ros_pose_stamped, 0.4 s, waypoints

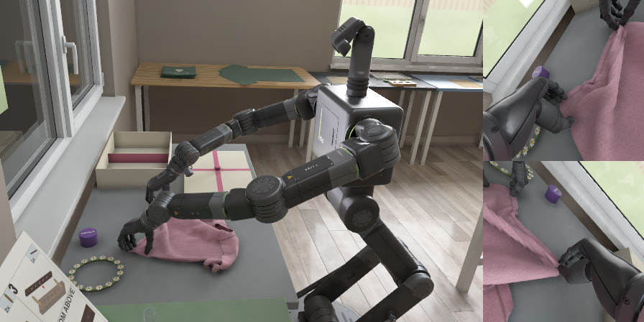R 619 -174 22, 3 1 -100, 98 21 3, 0, tips 17 48 121, 20 60 126, 4 55 124, -12 52 122, -27 54 109. L 669 70 16, 3 -2 -100, -79 61 -3, 39, tips 15 -20 124, 21 -73 125, 4 -74 125, -13 -74 122, -28 -76 110. Base. Camera 555 1173 812, -16 -90 -41, -99 15 5
right_pose: {position: {x: 0.6189, y: -0.1740, z: 0.0217}, orientation: {x: 0.628, y: 0.778, z: 0.013, w: 0.008}}
right_gripper: {position: 0.0000}
right_thumb: {thumb_x: 0.0167, thumb_y: 0.0476, thumb_z: 0.1211}
right_index: {index_x: 0.0202, index_y: 0.0601, index_z: 0.1259}
right_middle: {middle_x: 0.0040, middle_y: 0.0547, middle_z: 0.1242}
right_ring: {ring_x: -0.0123, ring_y: 0.0521, ring_z: 0.1217}
right_little: {little_x: -0.0275, little_y: 0.0541, little_z: 0.1094}
left_pose: {position: {x: 0.6695, y: 0.0698, z: 0.0163}, orientation: {x: -0.443, y: 0.896, z: -0.015, w: 0.008}}
left_gripper: {position: 0.0390}
left_thumb: {thumb_x: 0.0148, thumb_y: -0.0196, thumb_z: 0.1239}
left_index: {index_x: 0.0212, index_y: -0.0733, index_z: 0.1252}
left_middle: {middle_x: 0.0036, middle_y: -0.0738, middle_z: 0.1253}
left_ring: {ring_x: -0.0126, ring_y: -0.0740, ring_z: 0.1220}
left_little: {little_x: -0.0278, little_y: -0.0761, little_z: 0.1097}
base: {forward: 0.0000, left: 0.0000, turn_left: 0.000}

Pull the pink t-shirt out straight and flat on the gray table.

right_pose: {position: {x: 0.6185, y: -0.1743, z: 0.0218}, orientation: {x: 0.628, y: 0.778, z: 0.013, w: 0.008}}
right_gripper: {position: 0.0005}
right_thumb: {thumb_x: 0.0184, thumb_y: 0.0660, thumb_z: 0.1119}
right_index: {index_x: 0.0199, index_y: 0.0425, index_z: 0.1187}
right_middle: {middle_x: 0.0046, middle_y: 0.0487, middle_z: 0.1212}
right_ring: {ring_x: -0.0120, ring_y: 0.0531, ring_z: 0.1217}
right_little: {little_x: -0.0272, little_y: 0.0559, little_z: 0.1094}
left_pose: {position: {x: 0.6690, y: 0.0701, z: 0.0134}, orientation: {x: -0.442, y: 0.897, z: -0.015, w: 0.009}}
left_gripper: {position: 0.0230}
left_thumb: {thumb_x: 0.0157, thumb_y: -0.0335, thumb_z: 0.1214}
left_index: {index_x: 0.0212, index_y: -0.0665, index_z: 0.1242}
left_middle: {middle_x: 0.0036, middle_y: -0.0695, middle_z: 0.1243}
left_ring: {ring_x: -0.0126, ring_y: -0.0679, ring_z: 0.1220}
left_little: {little_x: -0.0279, little_y: -0.0700, little_z: 0.1097}
base: {forward: -0.0004, left: 0.0000, turn_left: 0.000}
